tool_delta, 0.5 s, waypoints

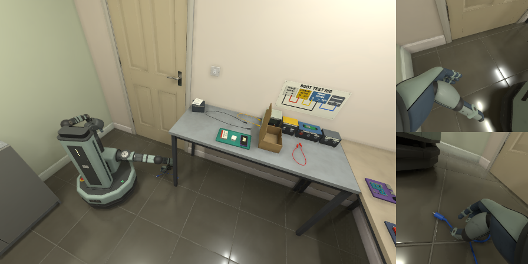R -312 1622 1187, -38 87 -32, -62 1 78, 15, tips 13 21 104, 13 59 106, 5 37 62, -8 34 56. L -1053 1286 1474, 41 68 -62, -24 -57 -78, 81, tips 13 10 103, 18 -89 104, 3 -89 105, -11 -90 102. Base. Camera 1666, 4 64 77, 100 -7 0

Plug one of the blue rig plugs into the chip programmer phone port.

R510504512500500500501t500500500i500500500m500500500r500500500 L501501500 B500500500
